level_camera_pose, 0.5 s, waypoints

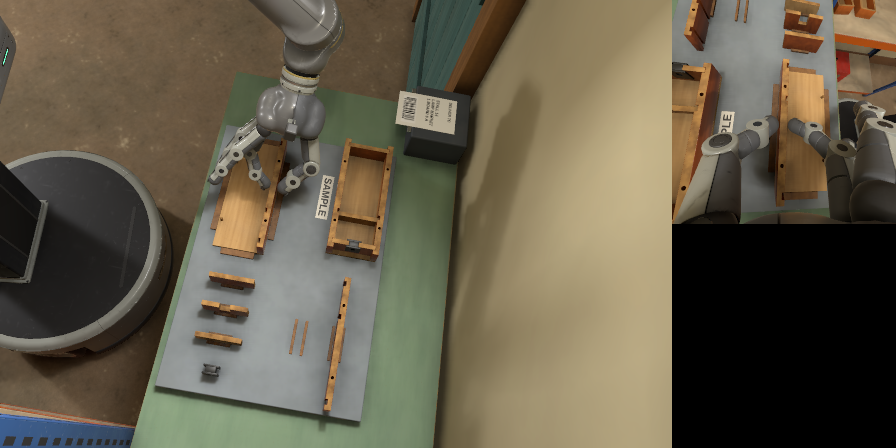R -26 887 433, -19 81 -56, -98 -12 16, 12, tips 0 -19 176, 30 99 175, 0 16 177, -30 96 176. Base. Camera 969, 9 93 37, 100 -9 0
R494722358481581444402488516012t500500500i500500500m500500500r500500500 B500500500

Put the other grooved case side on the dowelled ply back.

R499717344512585449411487456021t500497500i500524483m500505501r500528482
